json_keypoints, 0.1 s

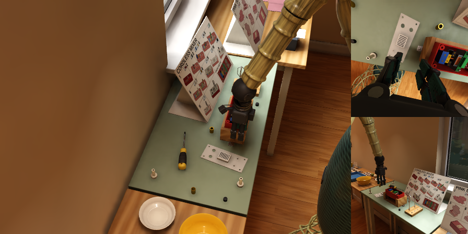R 539 -148 146, 1 -2 -100, 8 -100 2, 45. Base. Camera 286 888 1393, 31 -60 -74, -91 -42 -4
{"arm": {"points": [537.5, -146.1, 265.8, 536.0, -115.9, 145.3, 541.2, -180.2, 146.4]}, "base": [0.0, 0.0, 0.000]}

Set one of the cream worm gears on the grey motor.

{"arm": {"points": [522.9, -98.3, 259.5, 521.6, -66.9, 139.3, 526.0, -131.2, 139.8]}}
